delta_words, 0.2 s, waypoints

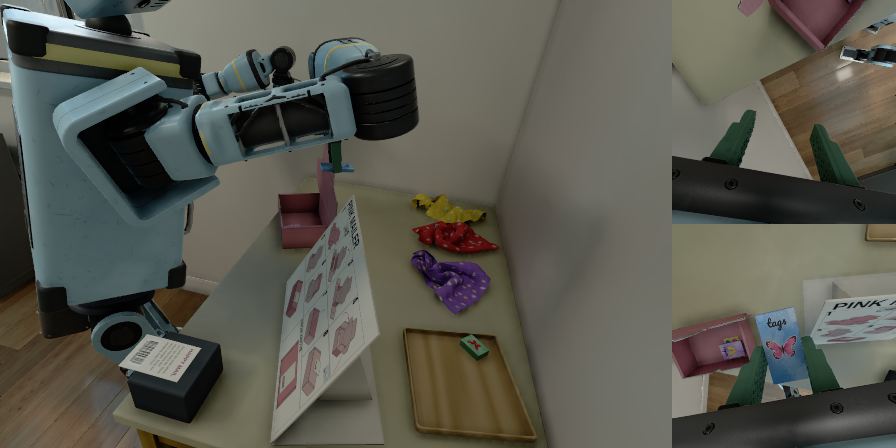R 21 335 837, 13 99 2, 19 0 -98, 37. L -151 384 1254, -2 100 -2, -79 -2 -61, 58. Base. Camera 652, 3 51 86, 100 -7 0

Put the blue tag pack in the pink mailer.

R left 33 down 23 away 46 tipaway 0 close 5 L up 1 tipaway 0 B500500500
